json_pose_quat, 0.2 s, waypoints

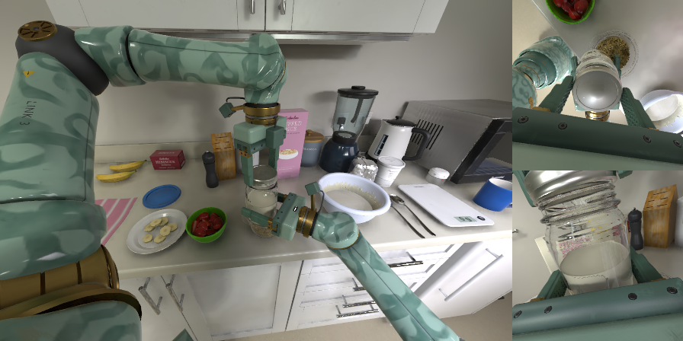R 413 273 145, -17 98 1, 98 17 -2, 80. L 418 258 240, 1 -1 -100, 100 -8 1, 73. Camera 149 57 454, 66 53 -53, 63 -78 0
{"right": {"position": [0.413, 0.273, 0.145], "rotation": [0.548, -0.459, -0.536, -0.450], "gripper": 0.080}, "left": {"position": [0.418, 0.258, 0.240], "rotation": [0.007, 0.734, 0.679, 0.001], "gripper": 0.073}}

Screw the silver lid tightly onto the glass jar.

{"right": {"position": [0.411, 0.273, 0.146], "rotation": [0.545, -0.454, -0.540, -0.453], "gripper": 0.070}, "left": {"position": [0.417, 0.258, 0.238], "rotation": [0.002, 0.730, 0.683, -0.005], "gripper": 0.063}}
